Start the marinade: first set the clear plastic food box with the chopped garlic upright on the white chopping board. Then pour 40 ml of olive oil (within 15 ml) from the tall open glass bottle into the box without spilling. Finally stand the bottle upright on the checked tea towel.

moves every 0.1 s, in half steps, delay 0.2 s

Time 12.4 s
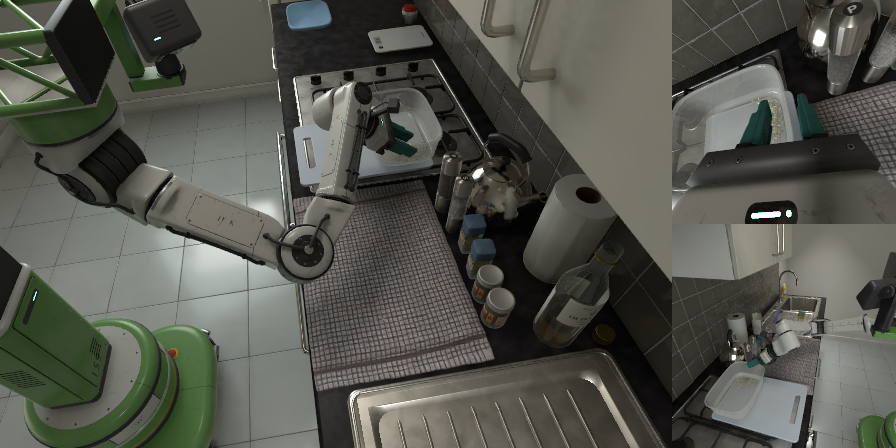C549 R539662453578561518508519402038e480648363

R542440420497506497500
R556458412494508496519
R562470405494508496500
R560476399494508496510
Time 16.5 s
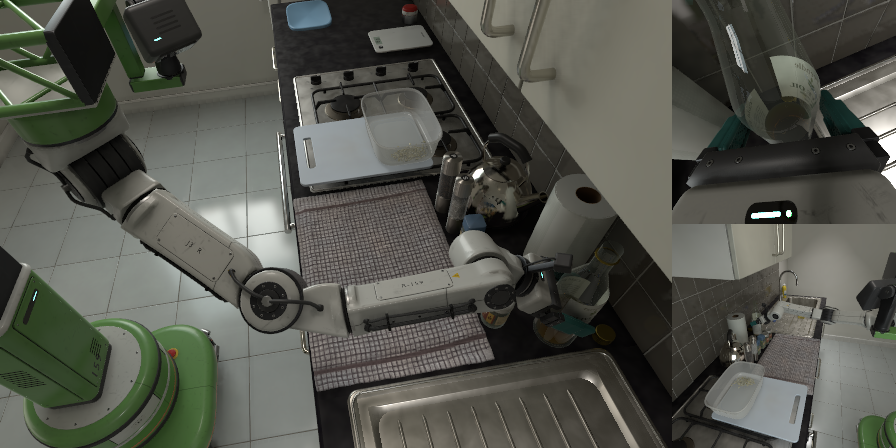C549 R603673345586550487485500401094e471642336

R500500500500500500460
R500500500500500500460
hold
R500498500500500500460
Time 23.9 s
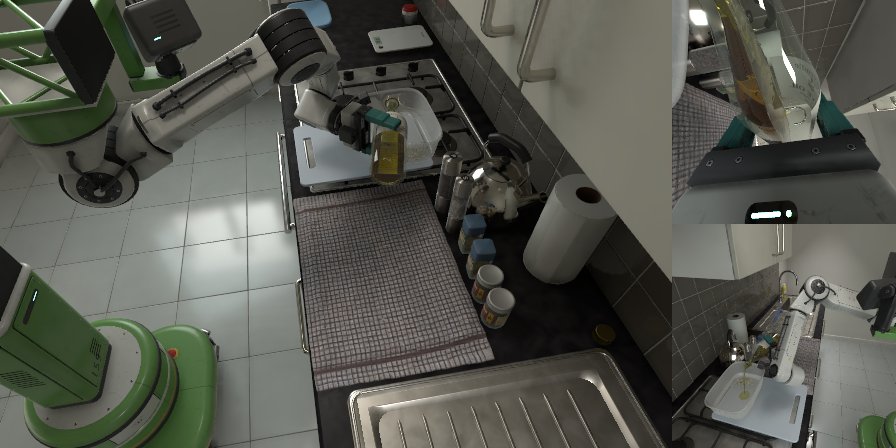C549 R528647434580499440500400502078e480583418

hold
hold
hold
hold
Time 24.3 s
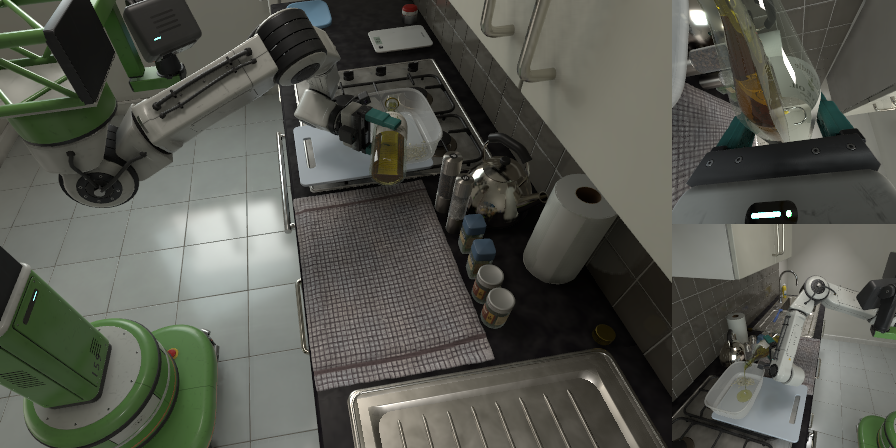C549 R528647434580499440500400502078e480583418

hold
hold
hold
hold
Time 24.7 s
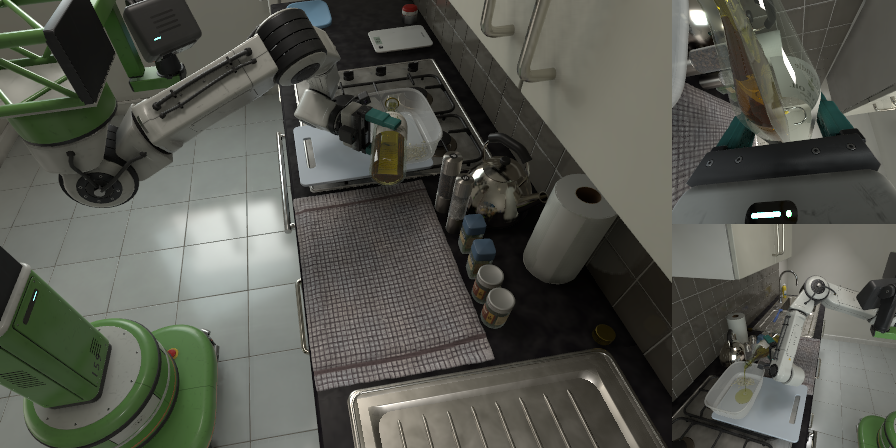C549 R528647434580499440500400502078e480583418

hold
hold
hold
hold
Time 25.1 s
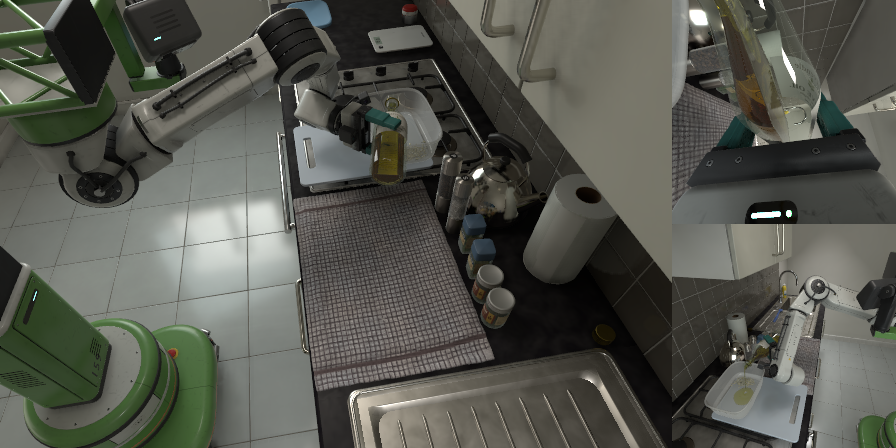C549 R528647434580499440500400502078e480583418

hold
hold
hold
hold
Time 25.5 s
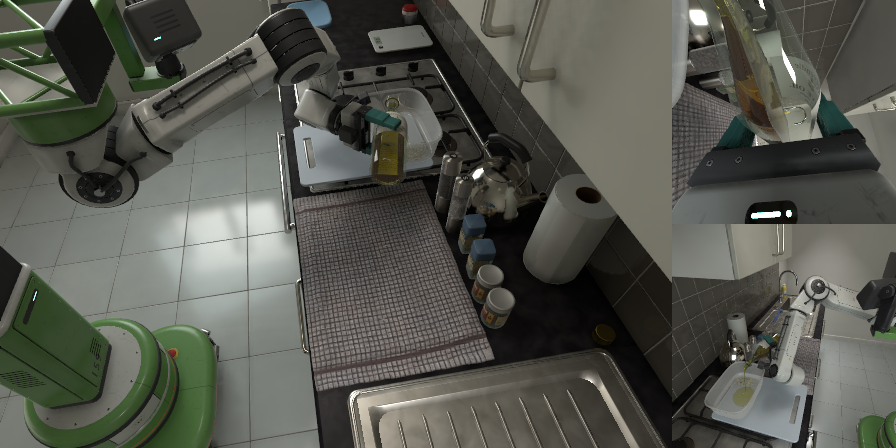C549 R528647434580499440500400502078e480583418

hold
hold
hold
hold
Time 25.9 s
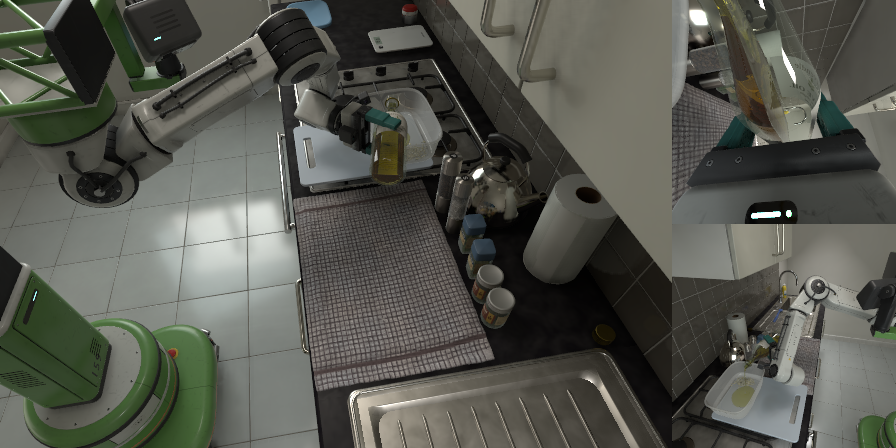C549 R528647434580499440500400502078e480583418

R498498501504500500500
R498502501511500500500
R500504500518500497500
R500506500524500496500
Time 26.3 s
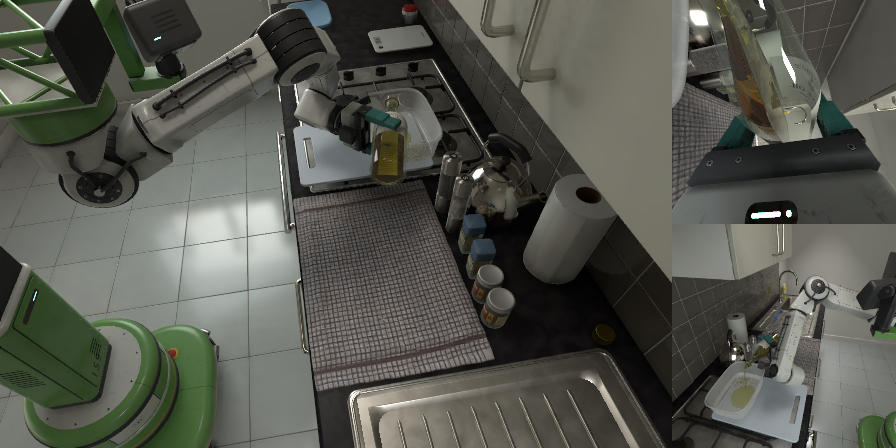C549 R528647434580500440500400499078e480582417

R499508503529500497500
R499508503531500496500
R499508503529500497500
R501508502529500497500
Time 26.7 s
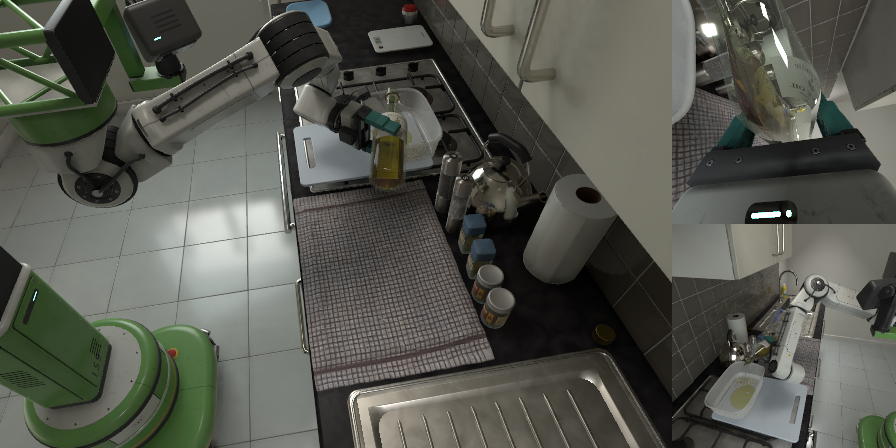C549 R528650434580510441497402480078e481582413

R501506497531500496500
R501506493531498496500
R504504488533498495500
R505504485533498497500
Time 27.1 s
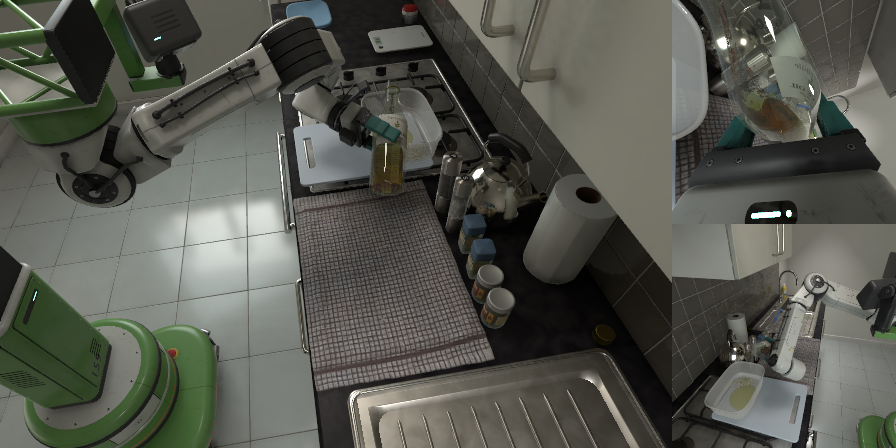C549 R528652434581522445495410457078e483581406

R504502483533498497500
R503500481533498497500
R504500483535498496500
R504502483535498496500
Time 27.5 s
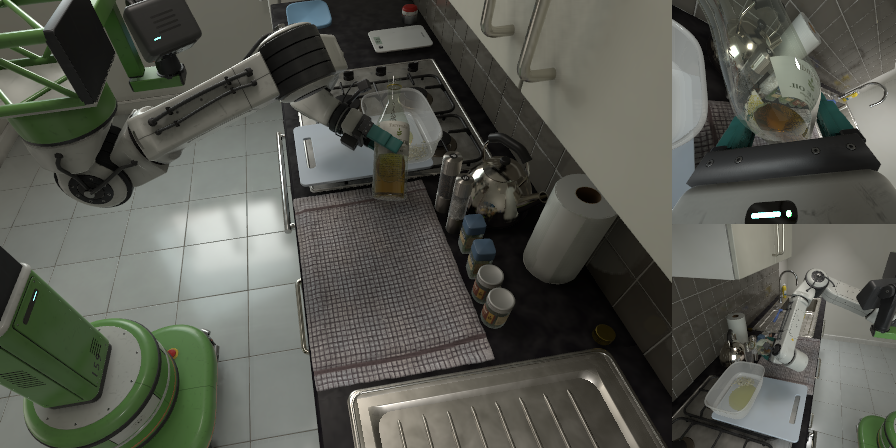C549 R529653431582533454493424435078e484578395

R504502483533496497500e502500432
R504500483533496497500e505512422
R504502483535498496500
R505504485536498498500
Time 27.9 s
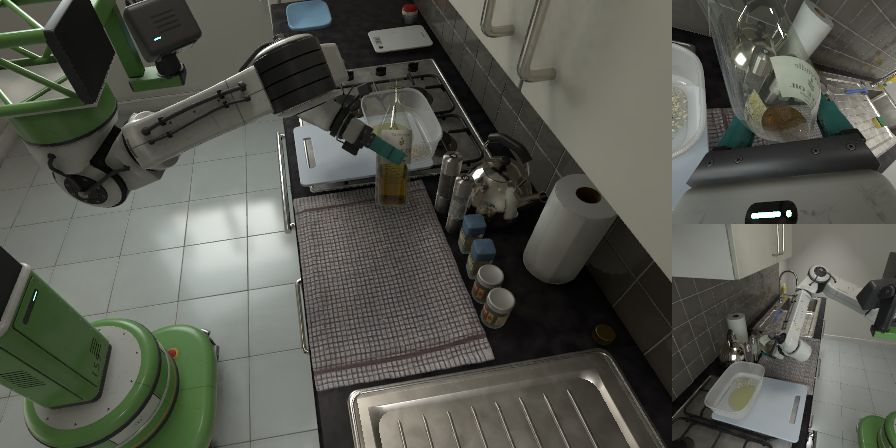C549 R530655428584542466494445417078e484579380

R504506483534496499500
R503506481534496499500
R504508483534494499500
R505512485534494499500
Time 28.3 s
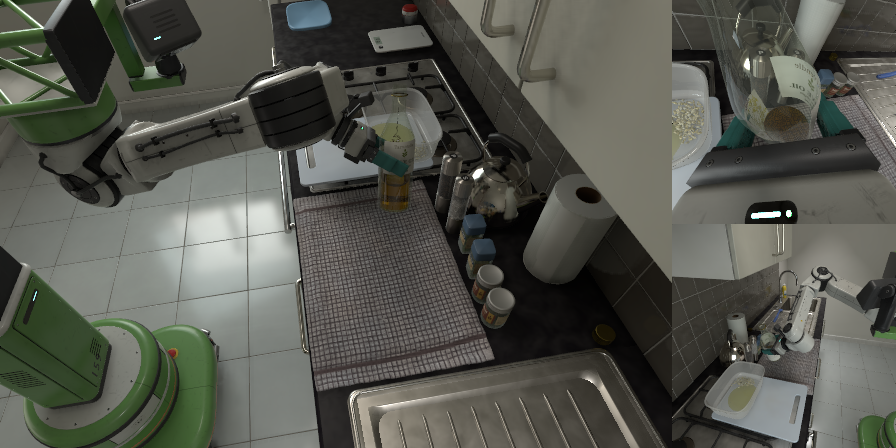C549 R531656424586548480495470405078e483581366

R503524486532496498500
R501536487527496497500e494536455
R499540492515498500500e500534474
R498532496504500500500e505528491
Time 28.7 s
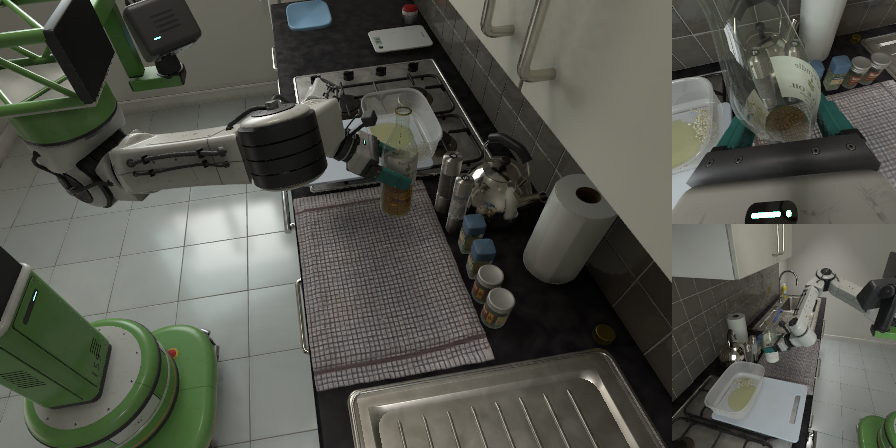C549 R532661421587550496498494400078e481587353

R500516500e504514500
Re502504499
hold
R498496501502500499500
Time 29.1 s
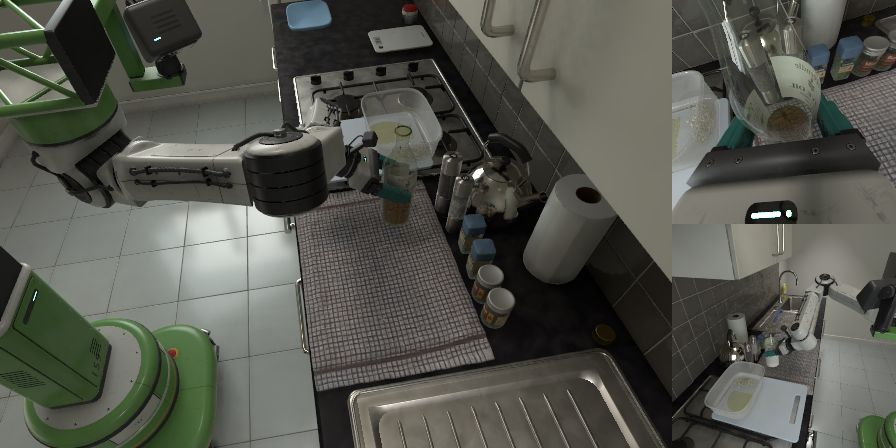C549 R533667420587550498499499400078e482591352

hold
hold
hold
hold
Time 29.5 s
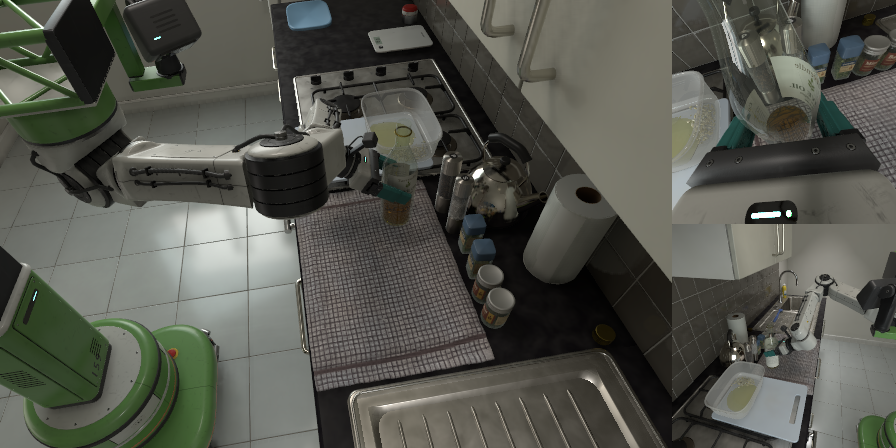C549 R533667420587550499499500400078e482592351

hold
hold
hold
hold
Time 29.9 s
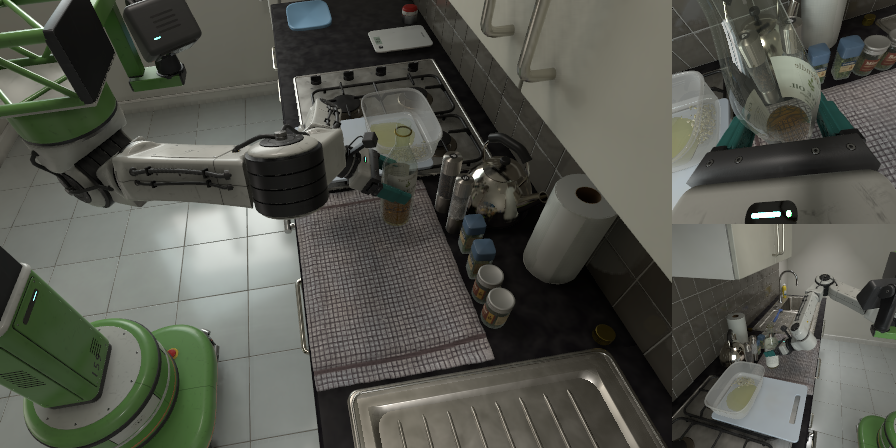C549 R533667420587550499499500400078e482592352

hold
hold
hold
hold
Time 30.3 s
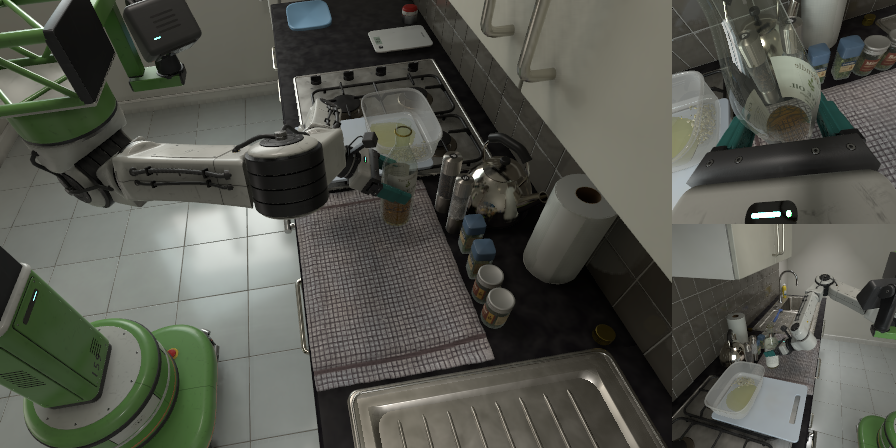C549 R533667420587550499499500400078e482592352

hold
hold
hold
hold
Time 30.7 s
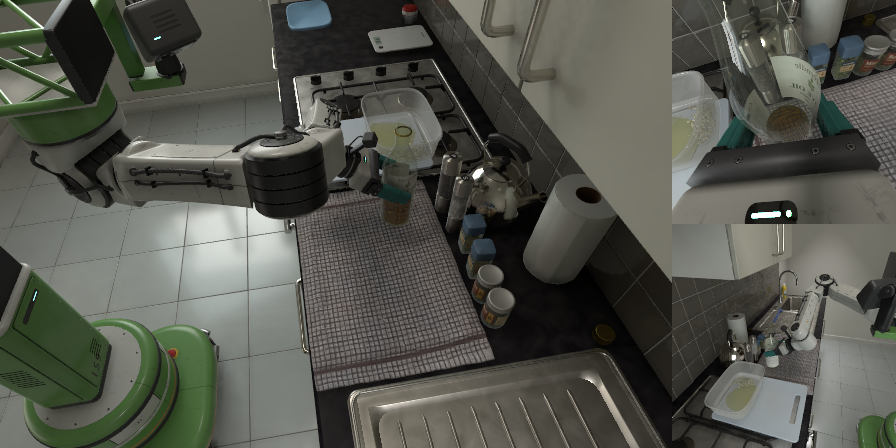C549 R533667420587550499499500400078e482592352

hold
hold
hold
hold
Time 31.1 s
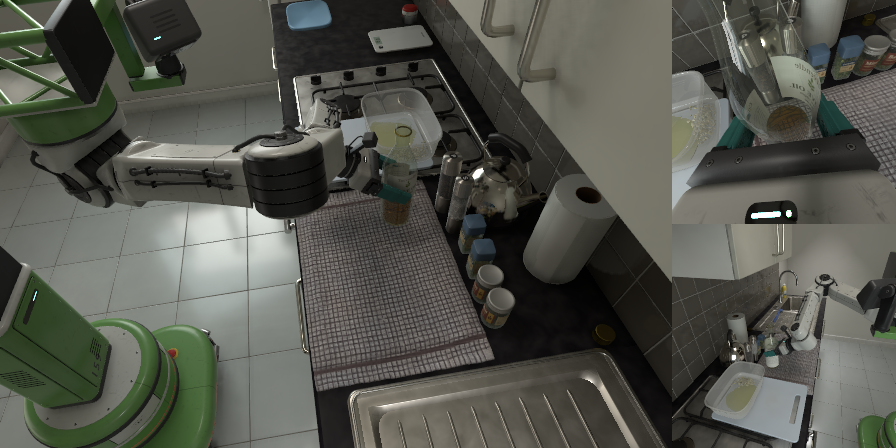C549 R533667420587550499499500400078e482592352

hold
hold
hold
hold
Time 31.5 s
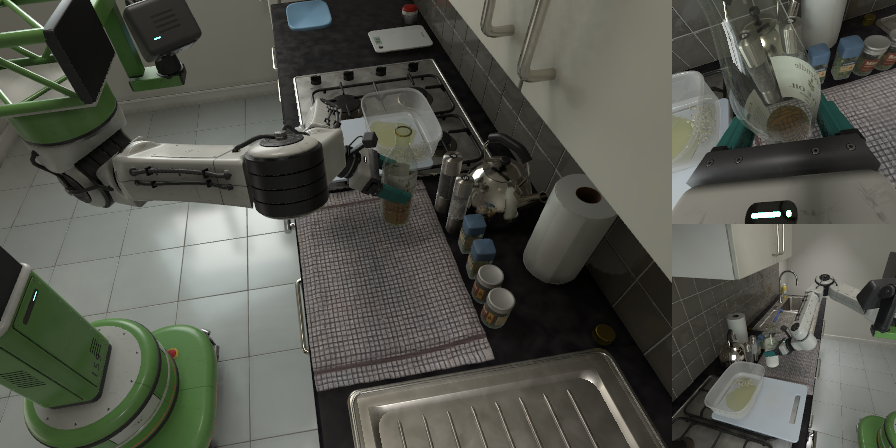C549 R533667420587550499499500400078e482592352

hold
hold
hold
hold
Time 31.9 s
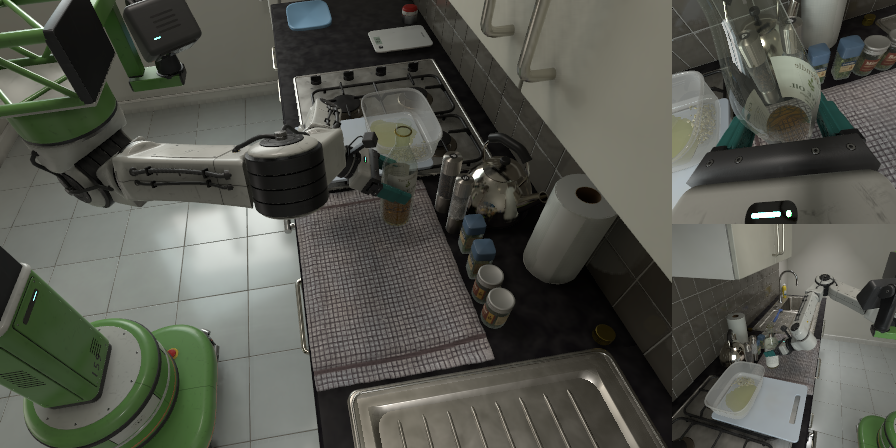C549 R533667420587550499499500400078e482592352

hold
hold
hold
hold
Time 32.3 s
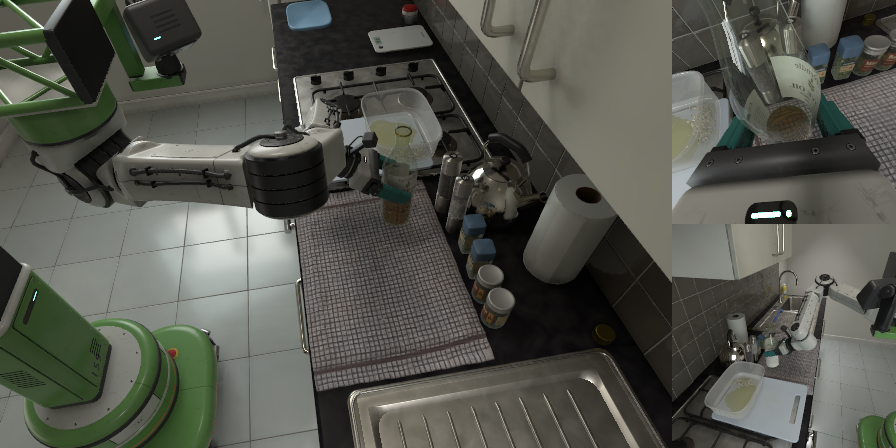C549 R533667420587550499499500400078e482592352

hold
hold
hold
R499498498e499496503
